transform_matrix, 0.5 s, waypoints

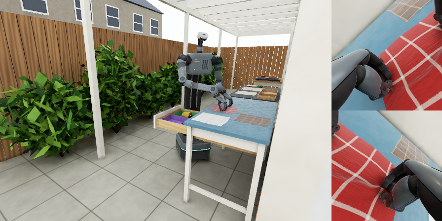R 569 80 816, -1 -1 -100, 70 71 -1, 10, tips 18 37 120, 25 62 123, 6 66 123, -14 65 121. L 439 208 816, -1 0 -100, -70 -71 1, 7, tips 18 -41 119, 25 -61 123, 6 -66 123, -14 -66 121. Base. Camera 2114 -766 1297, -94 17 -29, 17 99 1
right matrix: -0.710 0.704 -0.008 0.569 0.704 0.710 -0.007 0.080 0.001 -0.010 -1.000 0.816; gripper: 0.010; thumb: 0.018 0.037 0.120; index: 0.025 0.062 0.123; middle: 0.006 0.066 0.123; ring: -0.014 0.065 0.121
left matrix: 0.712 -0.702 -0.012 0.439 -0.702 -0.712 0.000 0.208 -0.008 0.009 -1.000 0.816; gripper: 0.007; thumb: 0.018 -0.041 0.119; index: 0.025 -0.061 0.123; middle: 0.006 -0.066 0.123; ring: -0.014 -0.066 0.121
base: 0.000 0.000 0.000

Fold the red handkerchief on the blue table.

right matrix: -0.710 0.705 -0.008 0.569 0.705 0.710 -0.006 0.080 0.001 -0.010 -1.000 0.819; gripper: 0.044; thumb: 0.017 0.016 0.124; index: 0.026 0.077 0.125; middle: 0.006 0.077 0.125; ring: -0.015 0.077 0.121
left matrix: 0.710 -0.704 -0.014 0.441 -0.704 -0.710 -0.001 0.209 -0.010 0.011 -1.000 0.819; gripper: 0.043; thumb: 0.016 -0.017 0.124; index: 0.026 -0.077 0.125; middle: 0.006 -0.077 0.124; ring: -0.015 -0.077 0.121
